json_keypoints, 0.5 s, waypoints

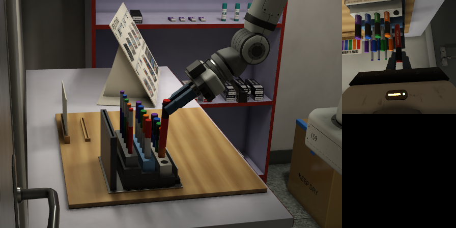R 549 -35 203, 80 -2 -60, 2 100 -1, 15. Base. Camera 865 1089 630, -26 -90 -36, -97 26 4
{"arm": {"points": [453.5, -32.1, 275.3, 548.9, -52.2, 203.0, 549.6, -16.8, 202.8]}, "base": [0.0, 0.0, 0.000]}

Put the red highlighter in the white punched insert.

{"arm": {"points": [457.2, -32.3, 253.1, 549.1, -44.5, 176.2, 549.5, -24.1, 176.1]}, "base": [-0.2, 0.0, 0.000]}
